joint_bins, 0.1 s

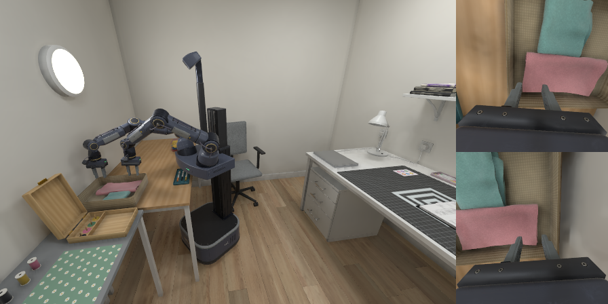R joints 19 68 40 47 -60 78 -40, 661 -267 900, 3 -2 -100, 82 -57 4, 40. L joints -33 66 8 71 -29 55 111, 487 -142 900, 6 -4 -100, 82 -57 7, 41. Torso joints 549. Base. Camera 704 1102 1490, -61 -69 -39, -74 67 -3

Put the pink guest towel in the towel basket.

128 124 128 130 130 130 128 101 127 125 128 127 129 132 127 102 128 128 128 128
